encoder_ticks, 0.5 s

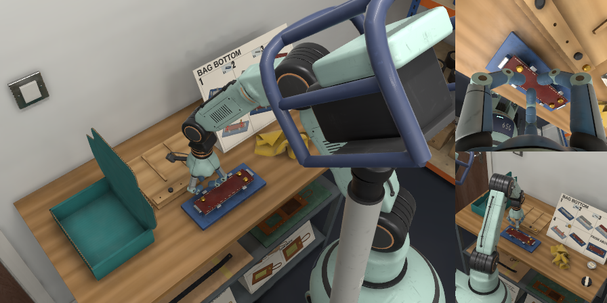R joints -16 27 108 -3 38 96, 438 132 77, -1 0 -100, 21 -98 0, 22, tips 0 -19 132, 16 10 133, -16 9 132. Torso joints 282. Base. Camera -162 612 1095, 48 -46 -75, -69 -73 0
1864,2351,3279,2014,2485,3146,22,0,-19,132,16,10,133,-16,9,132,282,0,0,2048

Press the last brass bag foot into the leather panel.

1933,2371,3235,2024,2506,3315,22,0,-19,132,16,10,133,-17,10,132,282,0,0,2048
